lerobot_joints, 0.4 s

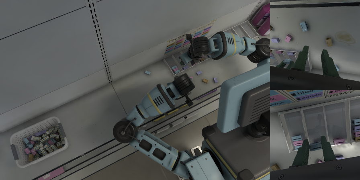R joints 120 12 -81 83 -94 95 -113, 544 -8 1058, 17 4 -98, 6 -100 -3, 28. L joints 113 39 -64 123 -89 99 -110, 427 116 1097, 24 -20 -95, 26 96 -14, 31. Torso joints 430. Base. Camera 177 485 2136, 30 -16 -94, -44 -90 1
{"right_j1.pos": 120.2, "right_j2.pos": 12.1, "right_j3.pos": -81.2, "right_j4.pos": 83.1, "right_j5.pos": -94.0, "right_j6.pos": 95.4, "right_j7.pos": -112.9, "right_grip.pos": 25, "left_j1.pos": 113.4, "left_j2.pos": 38.5, "left_j3.pos": -63.6, "left_j4.pos": 123.1, "left_j5.pos": -89.1, "left_j6.pos": 99.1, "left_j7.pos": -110.5, "left_grip.pos": 28, "t1.pos": 429.6, "forward.pos": 0.0, "left.pos": 0.0, "turn_left.pos": 0.0}

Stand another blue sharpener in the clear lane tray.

{"right_j1.pos": 120.8, "right_j2.pos": 11.1, "right_j3.pos": -81.9, "right_j4.pos": 81.2, "right_j5.pos": -94.1, "right_j6.pos": 96.7, "right_j7.pos": -111.5, "right_grip.pos": 21, "left_j1.pos": 114.0, "left_j2.pos": 38.1, "left_j3.pos": -64.1, "left_j4.pos": 123.8, "left_j5.pos": -90.1, "left_j6.pos": 99.9, "left_j7.pos": -109.3, "left_grip.pos": 28, "t1.pos": 429.6, "forward.pos": 0.0, "left.pos": 0.2, "turn_left.pos": 0.0}
